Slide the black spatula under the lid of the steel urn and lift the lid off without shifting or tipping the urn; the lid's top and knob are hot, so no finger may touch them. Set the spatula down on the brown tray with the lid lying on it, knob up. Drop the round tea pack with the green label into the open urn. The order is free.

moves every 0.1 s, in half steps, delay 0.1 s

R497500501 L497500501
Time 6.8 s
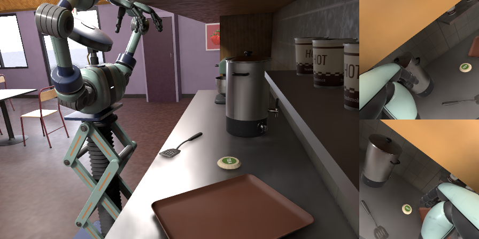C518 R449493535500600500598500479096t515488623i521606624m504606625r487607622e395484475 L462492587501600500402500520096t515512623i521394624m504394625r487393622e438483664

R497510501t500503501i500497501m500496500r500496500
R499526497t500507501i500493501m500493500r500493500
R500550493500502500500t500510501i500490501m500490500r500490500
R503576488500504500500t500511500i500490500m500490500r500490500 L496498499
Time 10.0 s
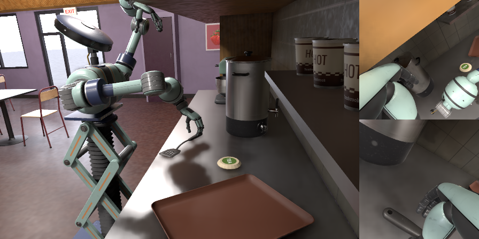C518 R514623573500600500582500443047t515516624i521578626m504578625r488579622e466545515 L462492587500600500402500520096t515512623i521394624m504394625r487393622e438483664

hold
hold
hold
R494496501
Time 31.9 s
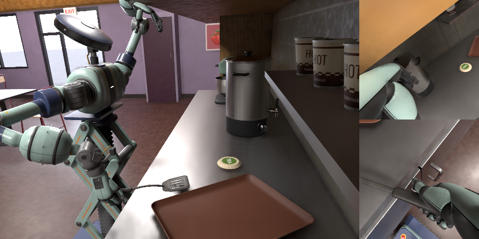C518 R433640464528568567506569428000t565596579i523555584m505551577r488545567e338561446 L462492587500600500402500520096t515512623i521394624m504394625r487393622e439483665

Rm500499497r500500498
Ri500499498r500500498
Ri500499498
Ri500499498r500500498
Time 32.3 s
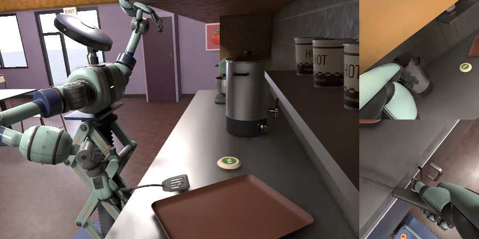C518 R433640464528568567506569428000t565596579i522553582m505549576r488544565e338561446 L462492587500600500402500520096t515512623i521394624m504394625r487393622e439483665

Ri500499498m500500497
Ri500499498r500500498
R499496502i500499498m500500497
R499490502i500499498m500500497r500500498
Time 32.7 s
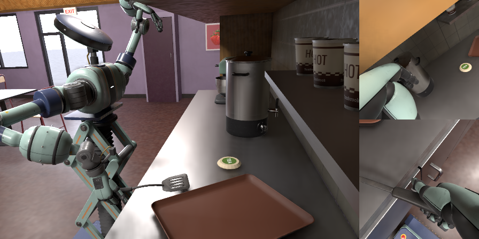C518 R433640464528568567506569428000t565596579i522552581m505549575r488543564e338561446 L462492587500600500402500520096t515512623i521394624m504394625r487393622e439483665

R497482501m500500497
R497474501i500499498m500500497r500500498
R497468501i500499497m500500498r500501499
R497464501m500500498
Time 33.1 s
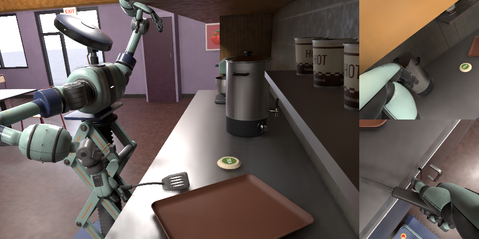C518 R434637464528568567506569428000t565596579i522552580m505548574r488543563e337561446 L462492587500600500402500520096t515512623i521394624m504394625r487393622e439483665

R497460501i500499497m500500497e517508492
R497456501i500499497
R497450501i500499496m500500496r500500497
R497444501i500499496m500500496
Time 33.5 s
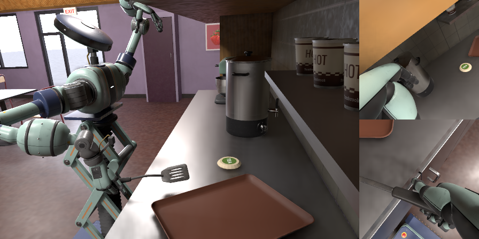C518 R433629464528569567505569428000t565596579i522551579m505547573r488543563e334562448 L462492587500600500402500520096t515512623i521394624m504394625r487393622e439483665

R497438501m500500496
R497434501i500499496m500500496r499501497
R502432501498498499500m500500496e527500482
R509430501495496497500i500499496m500500496r499501497e537502477
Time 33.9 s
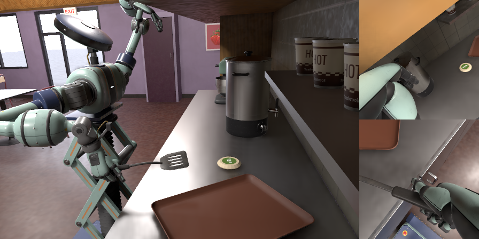C518 R433616464528569567505569427000t565596579i522550578m505545571r488541560e332562449 L462492587500600500402500520096t515512623i521394624m504394625r487393622e439483665

R524424504490492493500m500500496e553498468
R543416507481486489500i500499496m500500496e572488457
R560412511474482485500r500501497e591480450
R569410513469480482500i500499496m500500496
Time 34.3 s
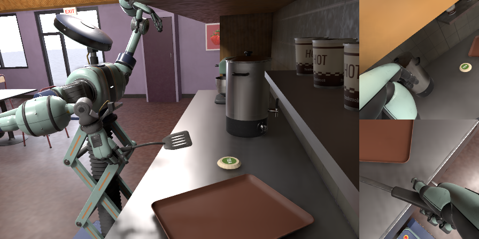C518 R439600464528573562512562422000t565596579i522548576m505544570r488541559e338562446 L462492587500600500402500520096t515512623i521394624m504394625r487393622e439483665

R574414519466478479500
R578420531464478478500i500499496m500500496r500501497
R581428540464478478500
R583436549463478480500m500500496
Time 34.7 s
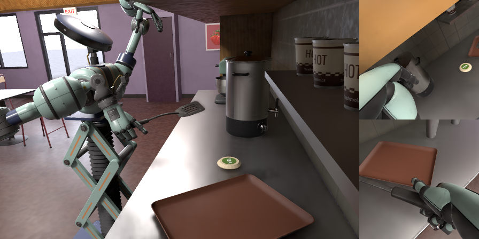C518 R456582468530583547533537413000t565596579i522547575m505543569r488540557e357557438 L462492587500600500402500520096t515512623i521394624m504394625r487393622e439483665

R585440553461478479500i500499496r499501497
R586444555462476477500m500501496e634456501
R587444556462476477500m500501496e629458509
R586442558462476477500i500499496m500501496e625458519
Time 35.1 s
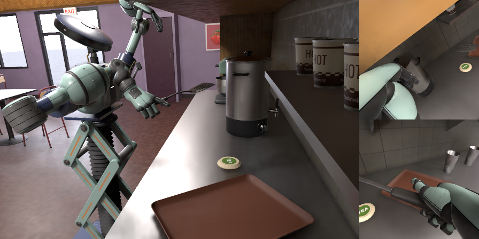C518 R475570478536589528551506414000t565596579i522546574m505542567r488539555e382549435 L462492587500600500402500520096t515512623i521394624m504394625r487393622e439483665

R585442557462476477500r500501498e616462528
R586442555462476477500m500501496
R583446556462478477500i500500496m500501496r500501498
R579448555464478478500m500501496r500501498
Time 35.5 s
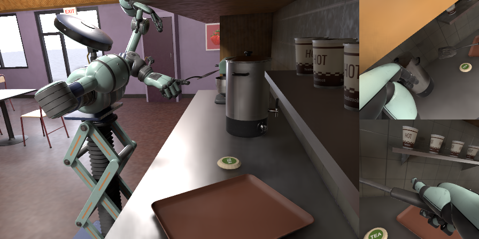C518 R495558489546588510564474428000t565596579i522545574m505541566r488539555e405540439 L462492587500600500402500520096t515512623i521394624m504394625r487393622e439483665

R571454552469480482500i500500496m500501496
R563460550477486484500m500501496r500501497e570480540
R552464547485488487500i500500496m500501496e560480540
R543468543487490491500m500501496
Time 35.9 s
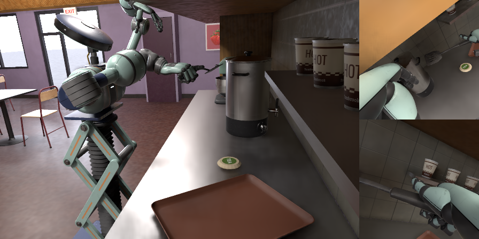C518 R512548500556582496568451446000t565596579i522544573m505540565r489538554e420534447 L462492587500600500402500520096t515512623i521394624m504394625r487393622e439483665

R533476537488494492500t499500501i500500496m500501496
R524482528493496493500m500501495r499501498
R513488516498496496500
Ri501500496r499501498
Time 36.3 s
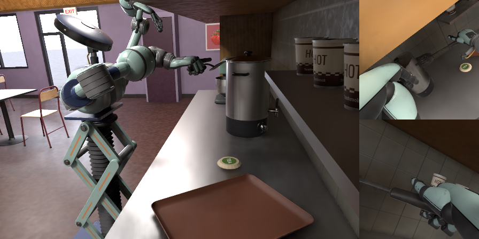C518 R521543507561579492568443454000t566595579i522543572m505539564r489538553e428530453 L462492587500600500402500520096t515512623i521394624m504394625r487393622e439483665

hold
Rm500501495r500501498
R496498502i500500496
R501498503503502502500r500502498
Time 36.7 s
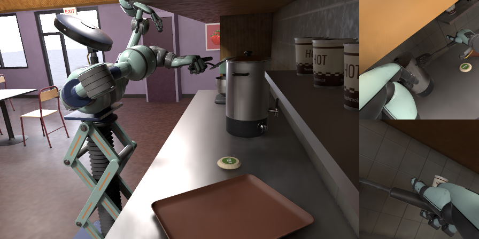C518 R522542508561579493568442455000t566595580i522543572m505539563r488538552e429530454 L462492587500600500402500520096t515512623i521394624m504394625r487393622e439483665

R507500500506502509500i500500496r499502498
R514500497509504516500m500502495
R518502495514504522500i500500496r499501498
R522502496517504526500
